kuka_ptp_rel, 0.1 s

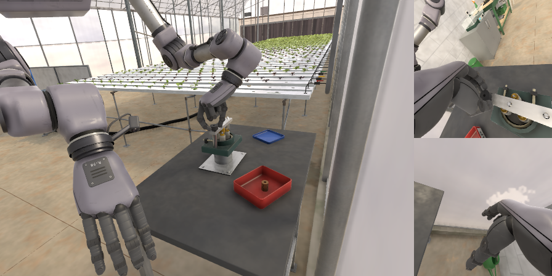R joints 29 -15 54 160 48 -168, 623 -6 134, 0 0 -100, 100 0 0, 96, tips 15 -12 123, 26 105 124, 5 106 125, -16 106 122, -40 102 103. L joints 9 25 91 62 -109 -98, 387 331 163, 0 0 -100, 31 95 0, 25, tips 17 -25 124, 22 -67 125, 5 -64 125, -12 -43 55, -28 -40 51. Torso joints 700. Camera 928 -34 412, -77 48 -41, 56 83 -8

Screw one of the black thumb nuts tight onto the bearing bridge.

L: PTP_REL {A1 -0.06, A2 0.25, A3 0.57, A4 0.40, A5 -0.21, A6 0.50}
L: GRIP(35.4)
L: SET_ring({ring_x 0.0, ring_y 0.1, ring_z 1.2})
L: SET_little({little_x 0.5, little_y 1.1, little_z 2.1})
